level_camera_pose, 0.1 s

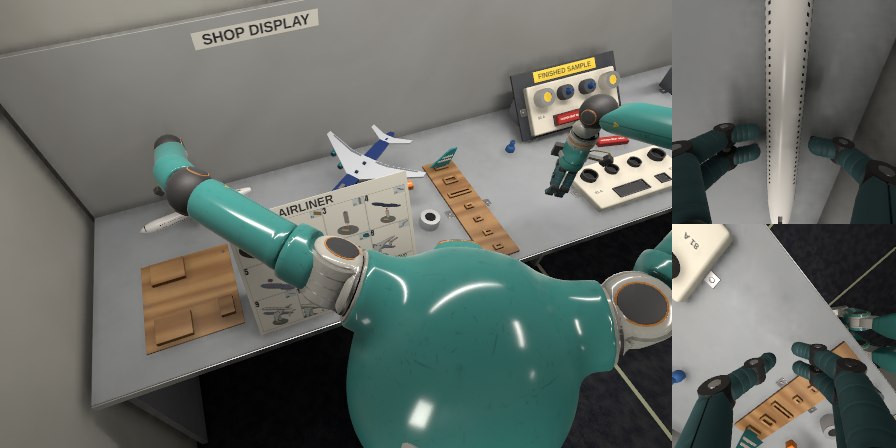R 541 795 713, -1 100 0, -35 0 -94, 17, tips 0 -17 145, 12 16 147, -12 17 146. L -443 920 768, -1 100 0, -46 0 89, 46, tips 0 32 129, 12 -30 130, -12 -31 131. Base. Camera 930, -3 80 60, 100 3 0
R635699428499600500465500406017t500500500i500500500m500500500 L389730442499600500454500589046t500500500i500500500m500500500 B500500500

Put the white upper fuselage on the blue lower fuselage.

L389731442499600500454500589046i500499499
